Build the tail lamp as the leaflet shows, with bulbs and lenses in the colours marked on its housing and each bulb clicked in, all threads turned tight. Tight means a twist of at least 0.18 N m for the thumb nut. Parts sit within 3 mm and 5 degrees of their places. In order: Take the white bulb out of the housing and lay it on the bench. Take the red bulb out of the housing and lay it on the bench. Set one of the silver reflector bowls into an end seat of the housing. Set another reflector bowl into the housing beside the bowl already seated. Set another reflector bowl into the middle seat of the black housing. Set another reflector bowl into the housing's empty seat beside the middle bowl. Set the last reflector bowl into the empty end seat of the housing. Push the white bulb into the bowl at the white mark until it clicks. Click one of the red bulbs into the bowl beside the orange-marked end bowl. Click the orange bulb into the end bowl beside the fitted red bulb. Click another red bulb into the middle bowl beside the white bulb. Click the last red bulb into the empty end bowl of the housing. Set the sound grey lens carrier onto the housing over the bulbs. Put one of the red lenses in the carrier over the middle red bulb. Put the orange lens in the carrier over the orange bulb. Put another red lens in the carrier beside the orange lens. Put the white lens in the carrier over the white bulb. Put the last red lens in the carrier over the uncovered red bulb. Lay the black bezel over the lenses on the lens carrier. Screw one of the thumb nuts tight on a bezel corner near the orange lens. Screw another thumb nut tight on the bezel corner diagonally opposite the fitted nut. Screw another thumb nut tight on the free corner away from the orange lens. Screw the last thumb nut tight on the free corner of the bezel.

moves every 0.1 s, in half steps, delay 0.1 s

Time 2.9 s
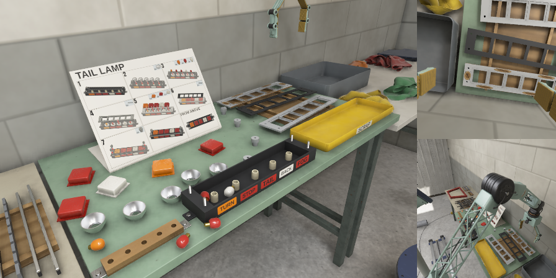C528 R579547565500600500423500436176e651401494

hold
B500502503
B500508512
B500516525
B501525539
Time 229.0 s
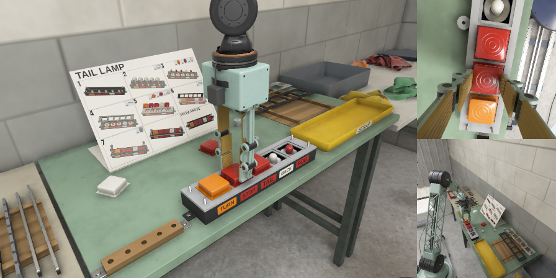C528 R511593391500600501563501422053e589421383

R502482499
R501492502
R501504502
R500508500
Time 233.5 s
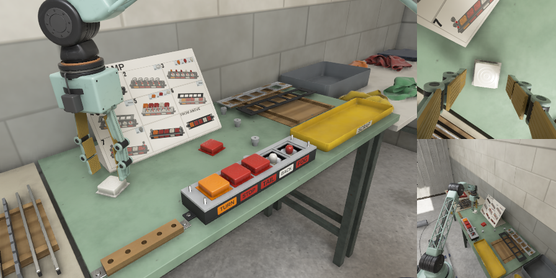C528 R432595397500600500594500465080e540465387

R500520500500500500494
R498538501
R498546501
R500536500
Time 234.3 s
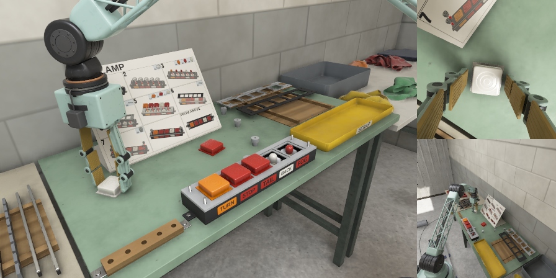C528 R432604397500600500594500465074e538468387

hold
hold
hold
hold
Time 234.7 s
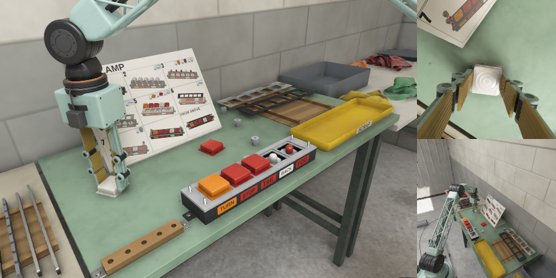C528 R432604397500600500594500465053e538468387

hold
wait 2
R502472499
R506444501500502500500
R516418501
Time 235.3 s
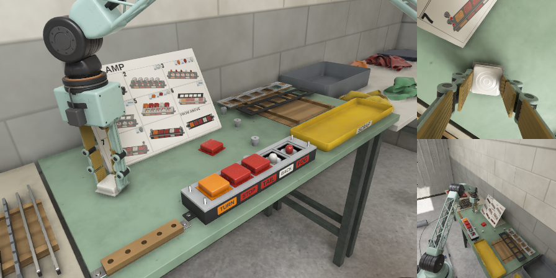C528 R432599397500600500593500464053e540466387

R526418505500504500500
R548424507502506499500
R568436511502510499500
R587454512502512499500
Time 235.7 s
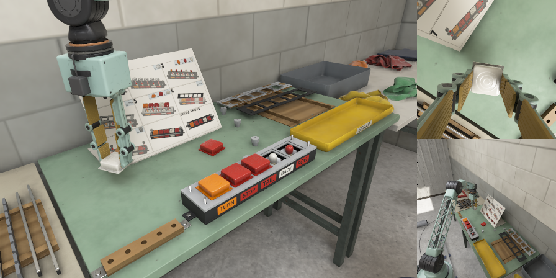C528 R441583398498600501592502460053e551452387

R601472514502514499500
R609488515502516496500
R613496517502516496500
R613500517504516495500
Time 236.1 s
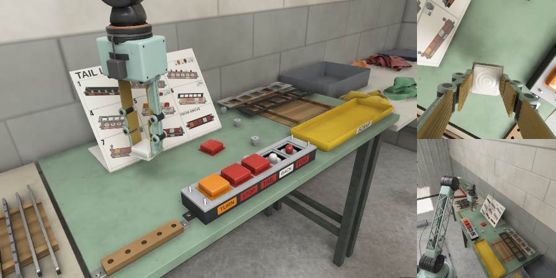C528 R463580402497600502587504450053e567436388

R614500514504516495500
R614500514504516495500
R612500516502516496500
R613500517501516494500
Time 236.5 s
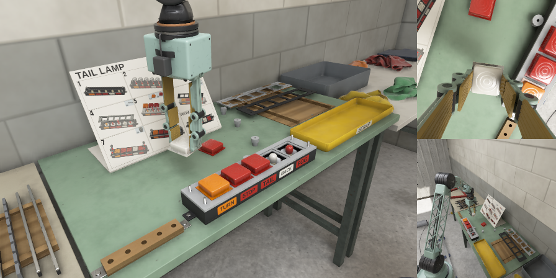C528 R489580405497600505579505440053e583425388

R613500517501516494500
R612500516504516495500
R612500516504516495500
R612500516504518495500
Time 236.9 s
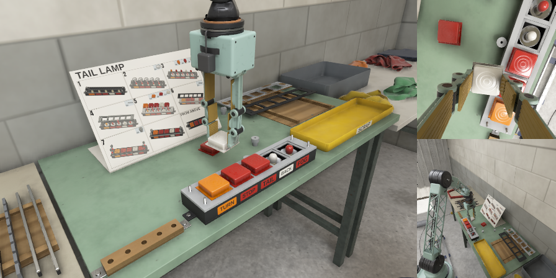C528 R510580408498600506573506432053e598416388

R613504517502518496500
R609516515502516496500
R601530514504514495500
R571546511502510493500
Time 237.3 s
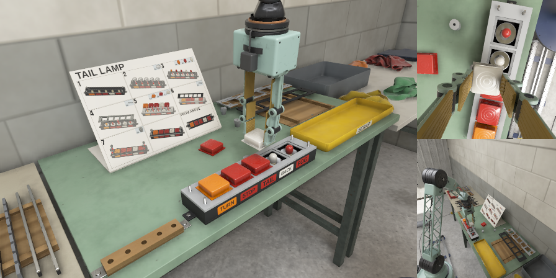C528 R532583412498600508565507424053e611411388

R542552506501506494500
R515538504
hold
hold
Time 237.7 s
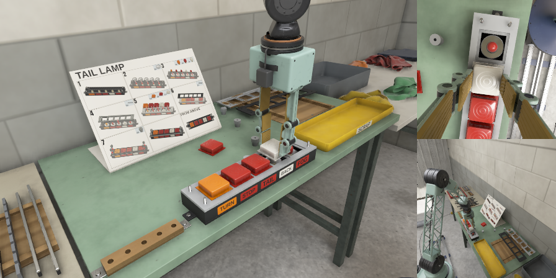C528 R538590412501600508563506422053e607412390

hold
R500506500
R500514500
R499516498
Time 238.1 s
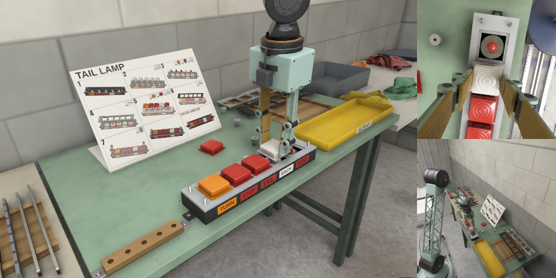C528 R538591412501600508563506422053e606413390

R499514498
R499508496
R500506493
R501502494496500501500
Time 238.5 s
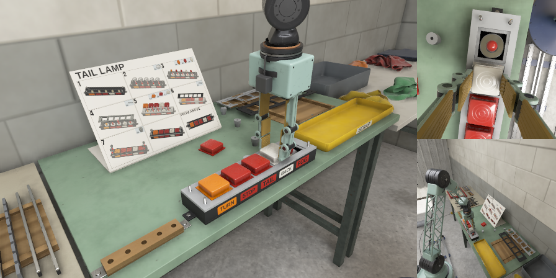C528 R538593411501600508563506422053e605413390

R500504500491500502500
R501506504487500502500
R501506504490500503500
R502504506494500502500
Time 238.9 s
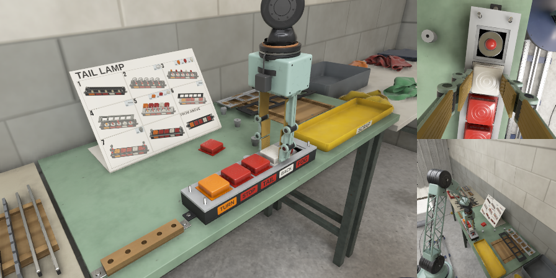C528 R538594412500600500563500422053e604414393

R502502503
hold
hold
R500502500500500500511
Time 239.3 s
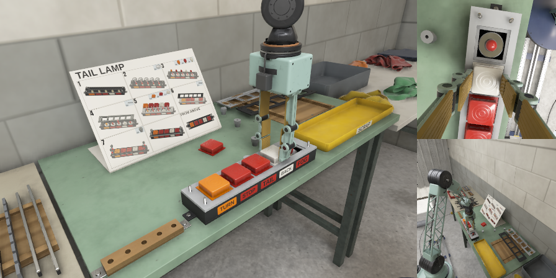C528 R538594412500600500563500422053e604414394

hold
hold
hold
R500496500
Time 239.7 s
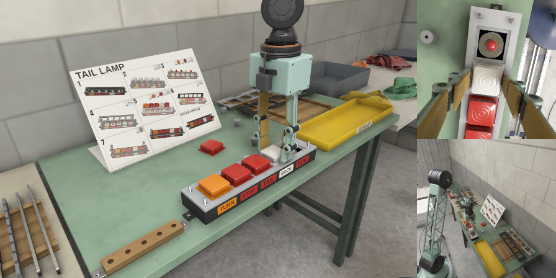C528 R538595412500600500563500422064e604414394

R498474501
R492452506500498500500
R471448522500496500500
R447460540500494500506
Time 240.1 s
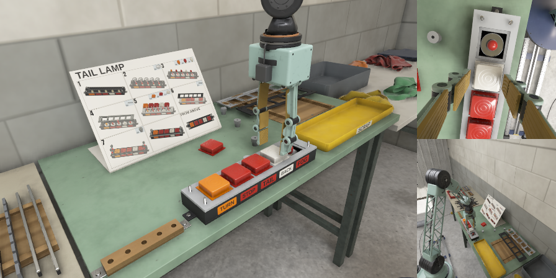C528 R536587414499600500564500423064e609412393

R428478554499492498500
R421490562500492500509
R415500564500492500500
R417502563503490500503
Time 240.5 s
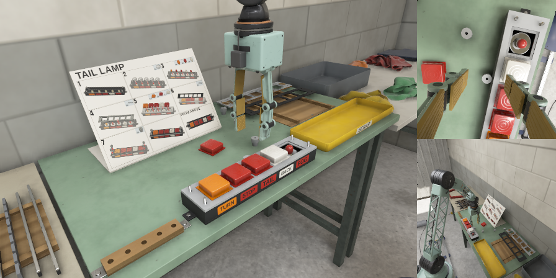C528 R520583426501600499568498427073e600417399

R417506566504490502500
R417512566502490503504
R419526562502492503500
R428542554502492503500
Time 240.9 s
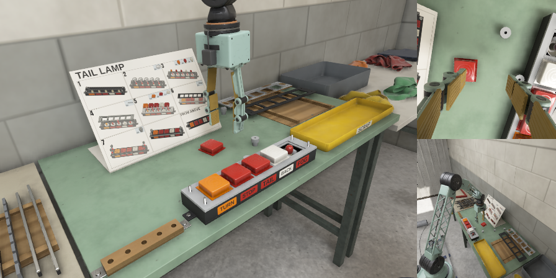C528 R503586439502600499573498432080e587426407

R451554537
R474552522
R490534507504498505500
hold
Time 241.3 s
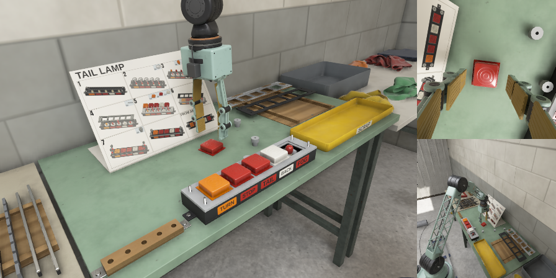C528 R496595444501600499575498433080e578433412

hold
hold
R499522498500500500494
R500540497
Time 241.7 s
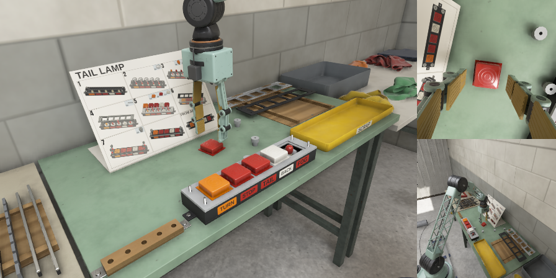C528 R496596444500600500575500434080e578433412

R499548498
R499534498
R500520500
hold
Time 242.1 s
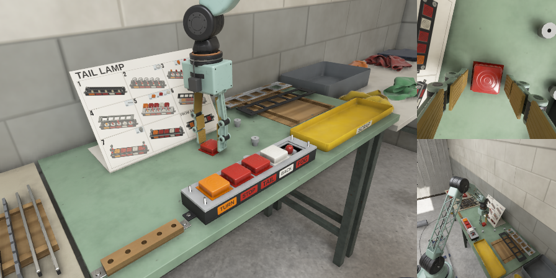C528 R496604444501600500575499434074e574436413

hold
R499500498501500502475
hold
hold
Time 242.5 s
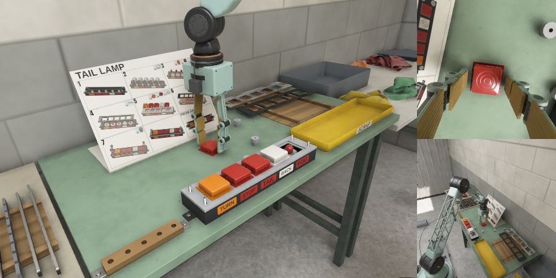C528 R496604443500600500575500434074e574436413

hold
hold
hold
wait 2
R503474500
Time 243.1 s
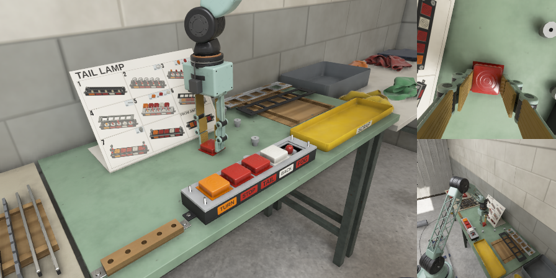C528 R496604443500600500575500434053e574436413

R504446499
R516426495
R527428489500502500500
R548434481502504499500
